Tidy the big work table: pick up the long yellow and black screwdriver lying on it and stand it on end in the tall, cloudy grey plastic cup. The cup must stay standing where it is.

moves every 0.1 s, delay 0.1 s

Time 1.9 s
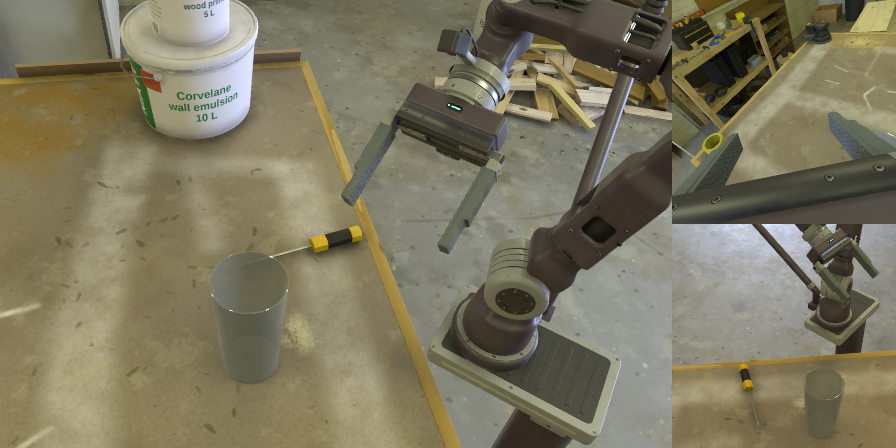C546 R523619367453552429419505558110e602581376

hold
R500503506
R501508516501501499496
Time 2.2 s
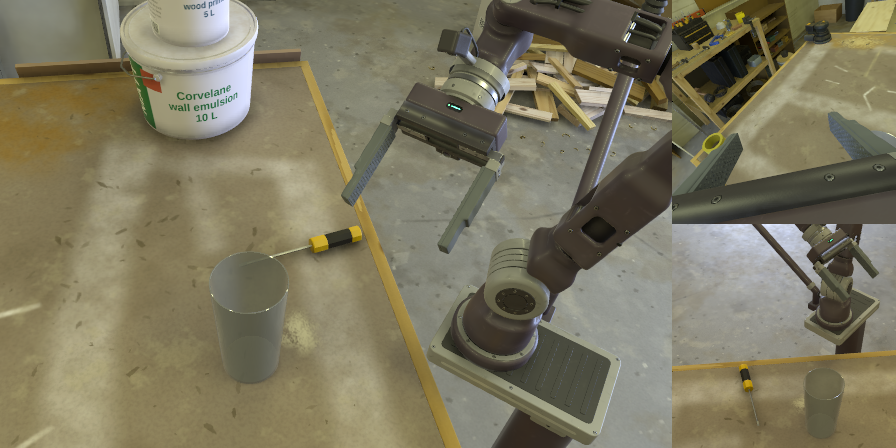C546 R523619367453551429419505558110e602581376

R501515528502503497500
R502521538503504496496
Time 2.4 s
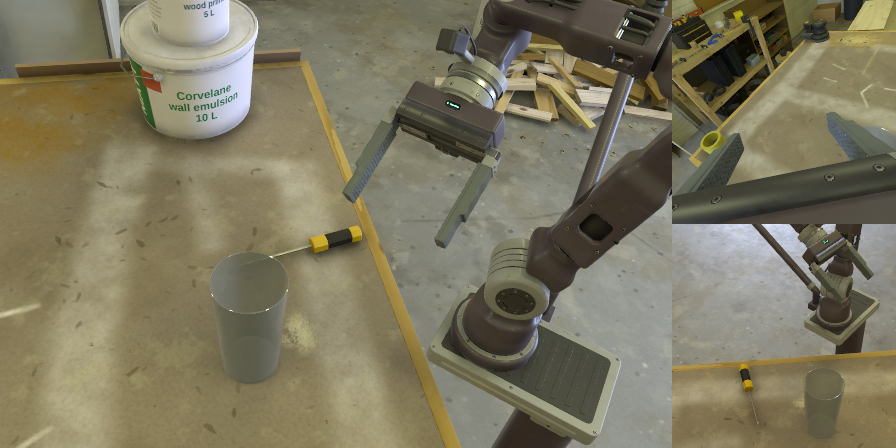C546 R523622371452552429419505559106e601580377

R502525544504505496500
R502529547505505495496
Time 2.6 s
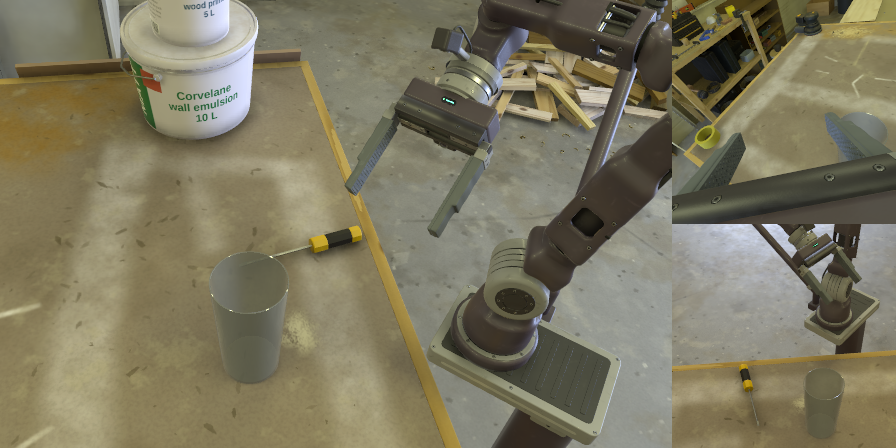C546 R524626380452555432421506561103e597579379

R502532547505506495500
R502533548505506495496
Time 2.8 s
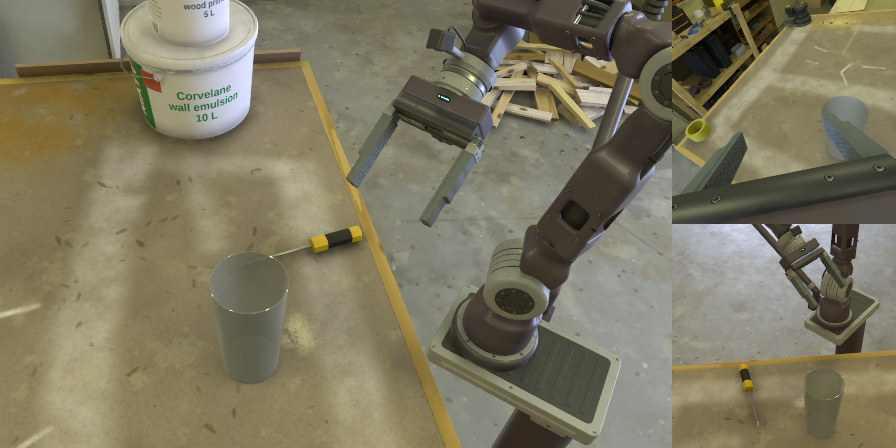C546 R524632389451558435424507564099e591577382

R502534548506506495500
R502535546506506495496
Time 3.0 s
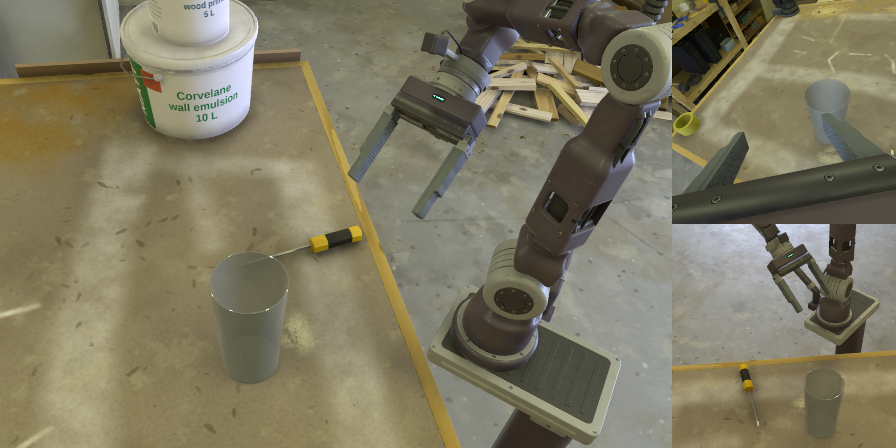C546 R525639399450562439427508568095e582576385

R502537545505506495500
R502538545505506494496
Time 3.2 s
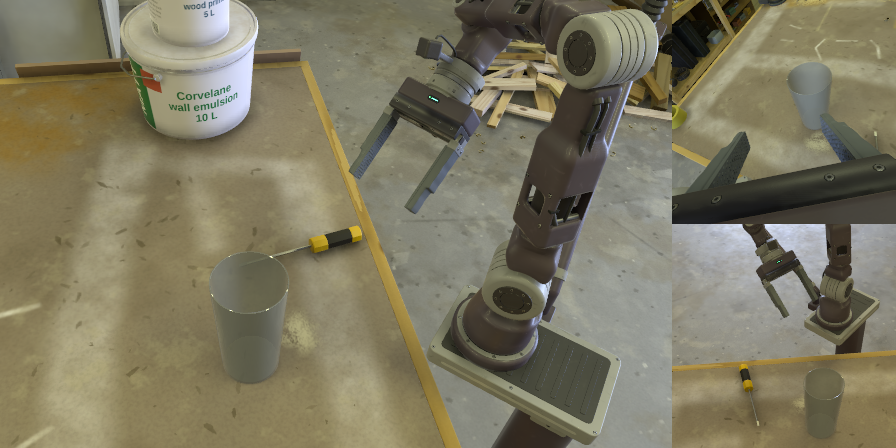C546 R525646408449565443430507571091e572576390

R501539545506506494500
R501540543506507495496
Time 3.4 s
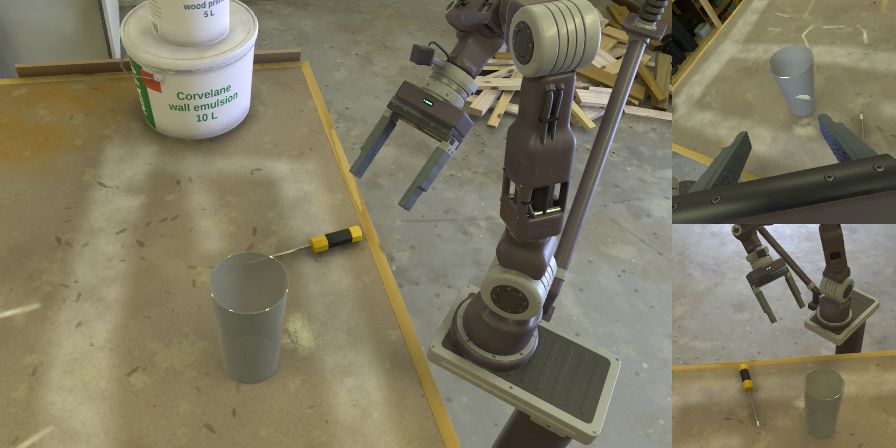C546 R526654417450569447433508574087e561577397

R501541542506507495500
R501542542506508495496
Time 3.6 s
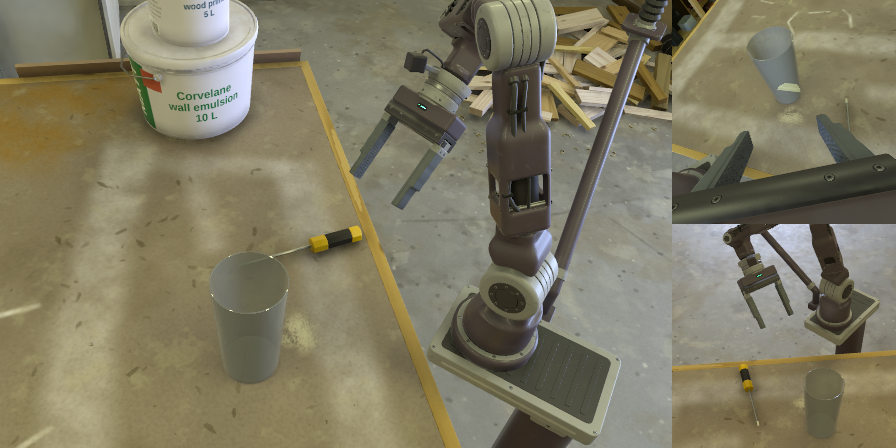C546 R526662426450572452437507577083e553581404

R501543541506508495500
R501545539506508495496
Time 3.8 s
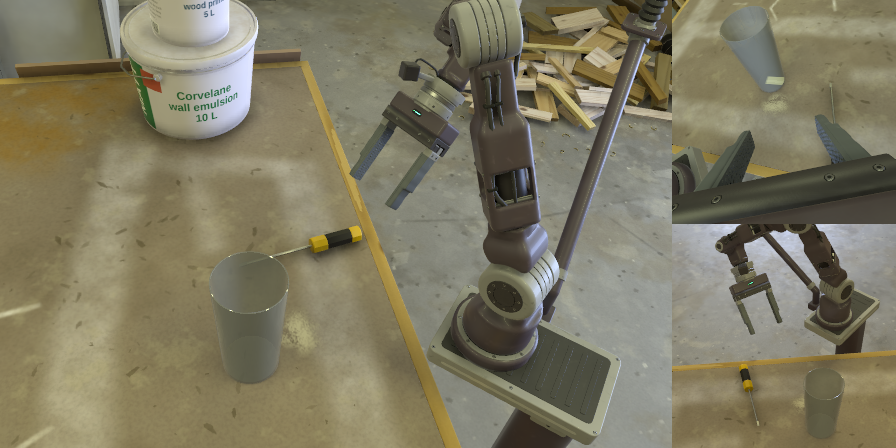C546 R527670434450575457441507581079e547585412

R500546537507509495500
R499547534508510495496
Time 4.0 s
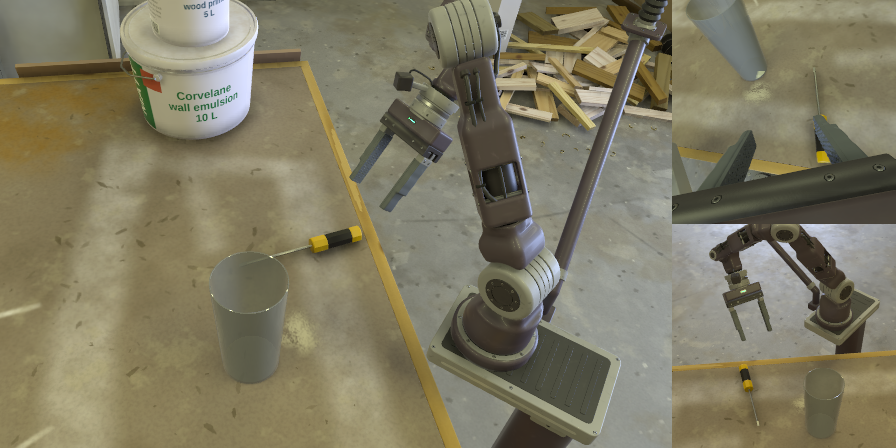C546 R527680442450578462446506584075e543590419

R499546530507510495500e483523522
R498541523506508496496e484521518
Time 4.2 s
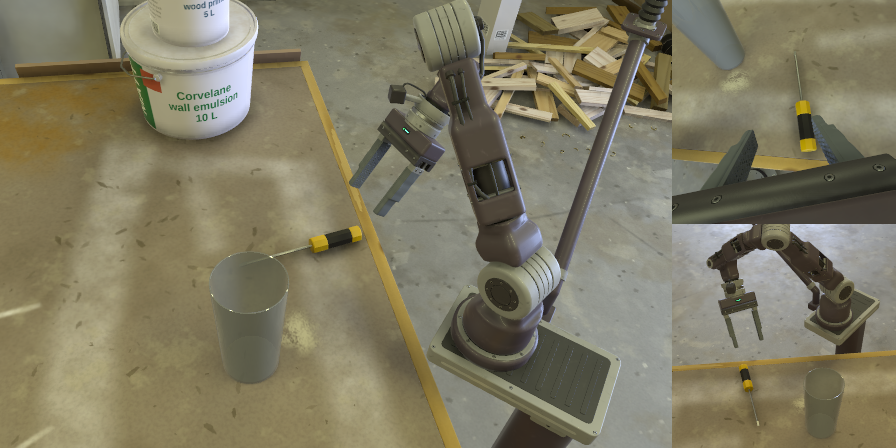C546 R527689448450581470452503588071e540595425

R497534515505506497500
R497527508504504498500
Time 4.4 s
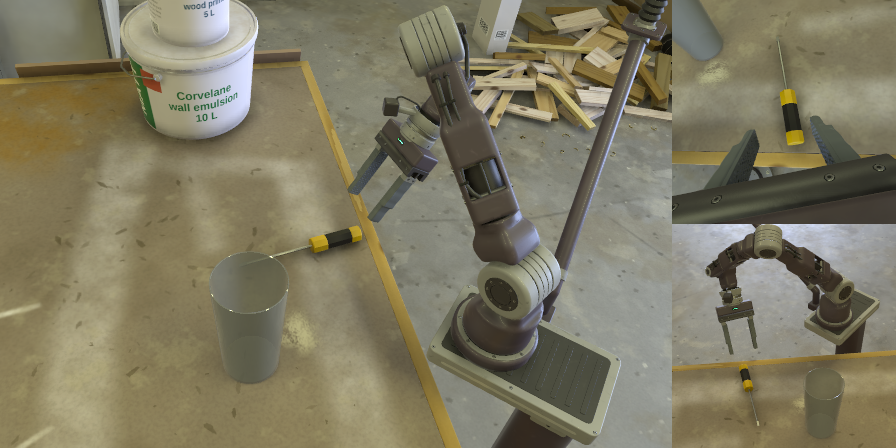C546 R526697453451583475456502590067e536600430

R498518503502503498500
R500508501
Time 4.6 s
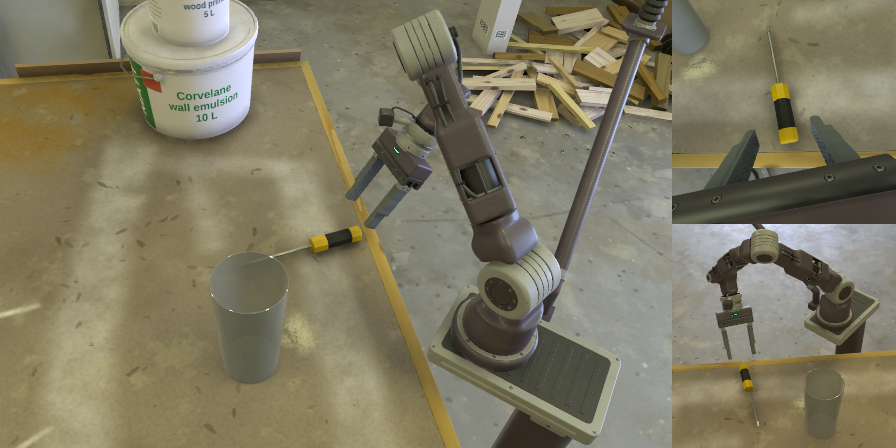C546 R526703454451584478459500591067e535602432

hold
hold
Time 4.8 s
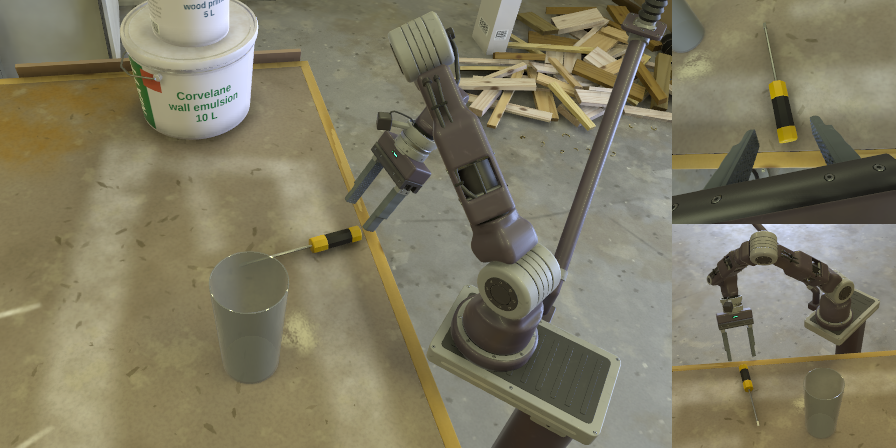C546 R526704454452585478459500591067e534603433

R499502500
R497511499
R496521498
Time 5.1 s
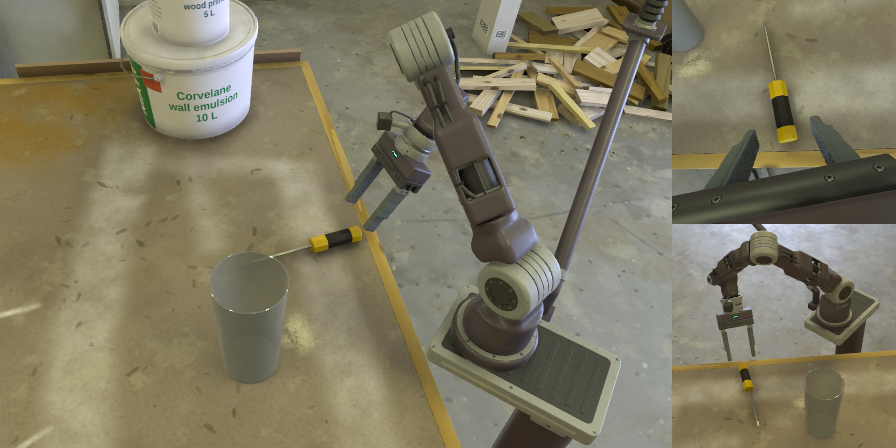C546 R526704454452585478460500591067e534603433

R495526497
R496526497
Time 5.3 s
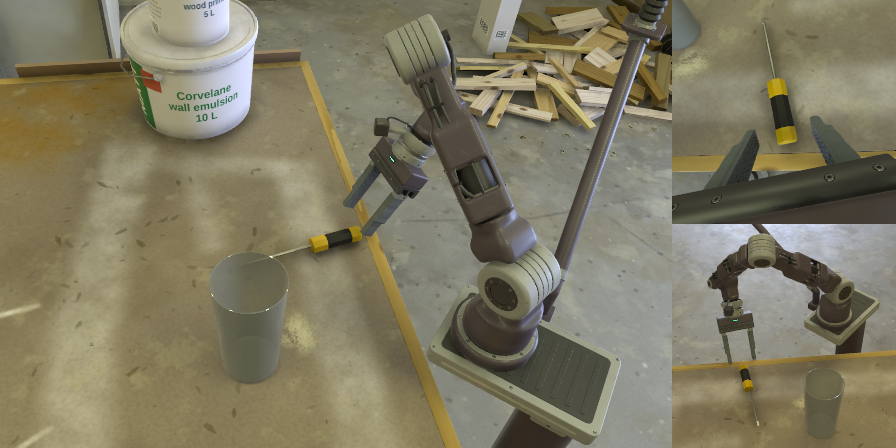C546 R525708453452585478459500591067e533606435

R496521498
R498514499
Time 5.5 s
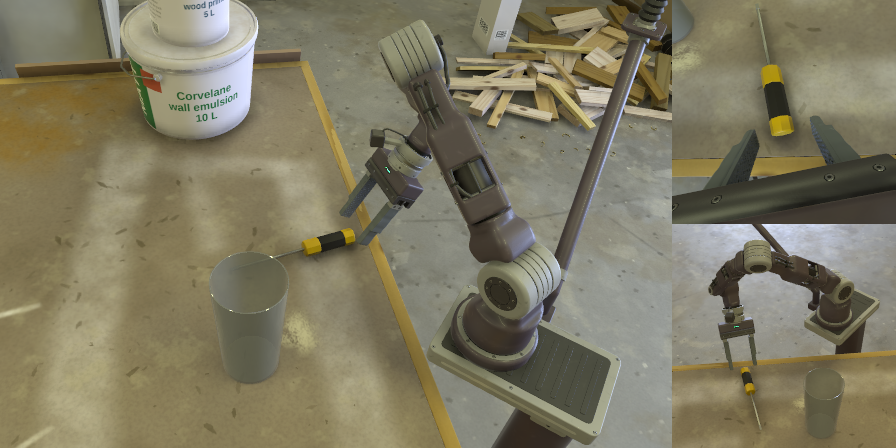C546 R524714453452585478459500591067e532609437

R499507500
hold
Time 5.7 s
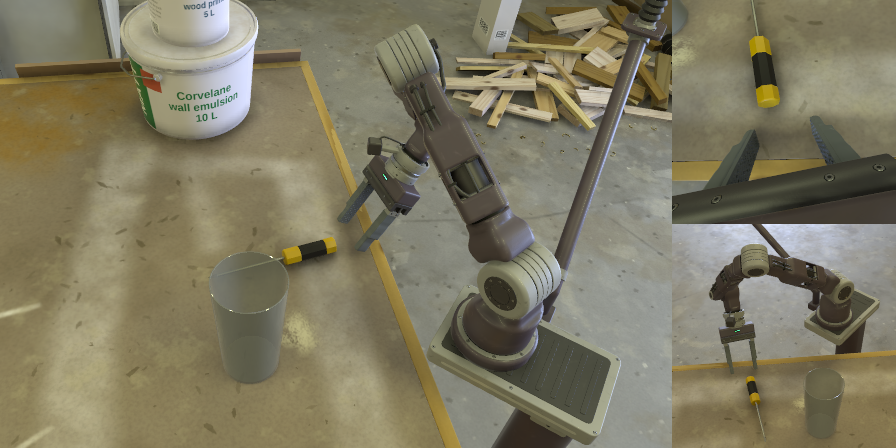C546 R523717453452585478459500591067e531612439

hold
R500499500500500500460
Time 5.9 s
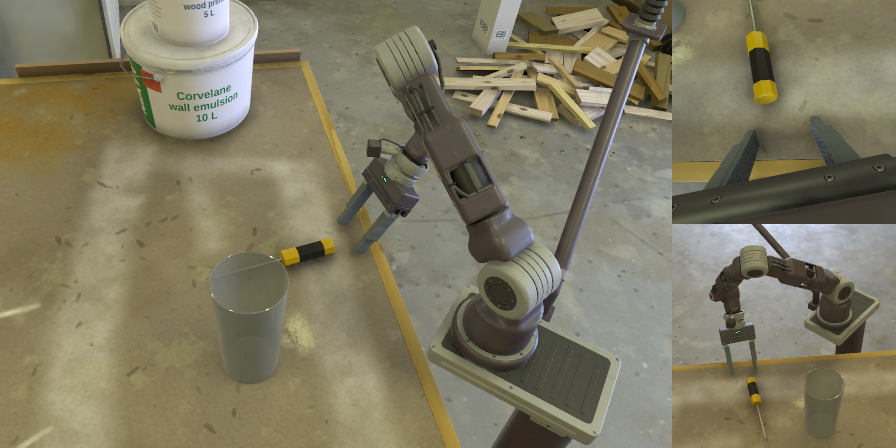C546 R523717453452585478460500591067e531612439

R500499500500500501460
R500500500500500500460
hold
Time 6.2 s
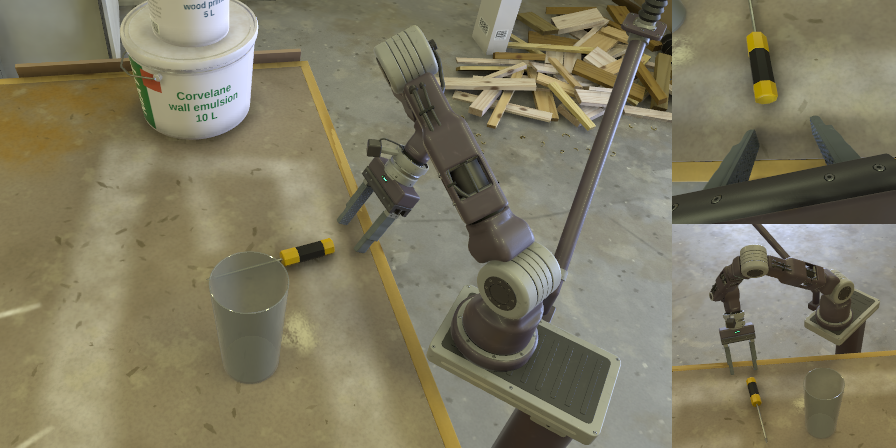C546 R523717453451585478460500591067e531612439

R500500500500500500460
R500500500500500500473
